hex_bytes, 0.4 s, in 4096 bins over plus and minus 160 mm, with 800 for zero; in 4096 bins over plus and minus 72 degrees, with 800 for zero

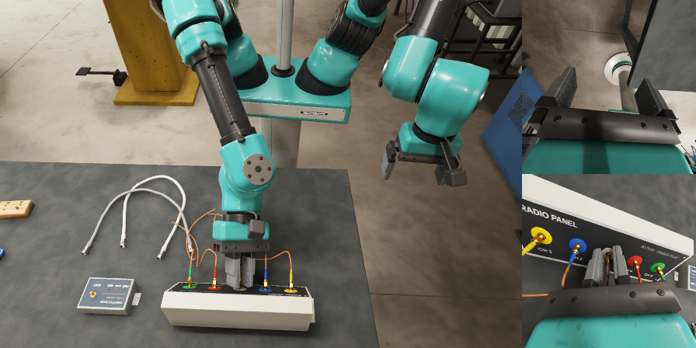R -45 568 260, -3 58 -82, -88 -40 -25, 15. L 299 484 444, 0 100 0, -99 0 14, 94. Camera 633, -1 74 67, 100 1 0

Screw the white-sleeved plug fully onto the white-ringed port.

8057FD7FE80A8022EFD60800800800800800800000
